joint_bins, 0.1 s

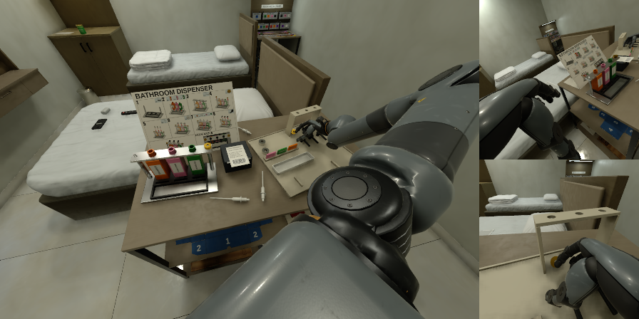R joints 62 110 -123 90 74 19 85, 430 -681 39, 44 38 -81, 65 -76 0, 27, tips 17 16 124, 26 76 125, 6 43 75, -13 40 67. L joints 54 64 -12 70 105 -95 -24, 617 356 304, -16 -30 -94, -68 72 -11, 96, tips 17 13 122, 29 -106 123, 6 -107 125, -18 -107 121. Torso joints 610. Base. Head -38 48. Camera 112 -48 564, 53 -41 -74, -62 -79 0

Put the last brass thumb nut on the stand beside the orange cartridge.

128 125 128 125 128 128 130 71 128 128 128 128 128 128 128 128 128 128 128 128 128 128 128 128 128 128 128 255 128 128 128 128 128 128 128 128 128 128 128 128 128 128 128 128 128 128
